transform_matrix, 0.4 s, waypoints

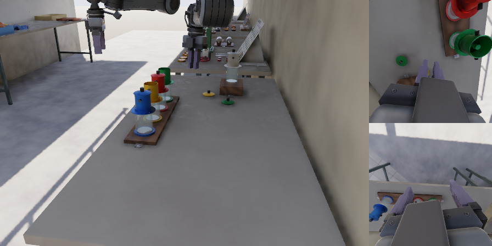R 463 6 241, 0 0 -100, 0 -100 0, 94. L 77 50 170, 6 8 -100, 78 -62 0, 16. Base. Camera 247 1301 469, -9 -91 -41, -99 10 0
right matrix: 1.000 0.000 0.000 0.463 0.000 -1.000 0.000 0.006 0.000 0.000 -1.000 0.241; gripper: 0.094
left matrix: 0.618 0.783 0.064 0.077 0.780 -0.622 0.076 0.050 0.100 0.003 -0.995 0.170; gripper: 0.016
base: 0.000 0.000 0.000

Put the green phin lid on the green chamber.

right matrix: 1.000 0.000 0.000 0.464 0.000 -1.000 0.000 0.006 0.000 0.000 -1.000 0.241
left matrix: 0.764 0.645 0.013 -0.051 0.645 -0.764 0.007 0.066 0.015 0.003 -1.000 0.077
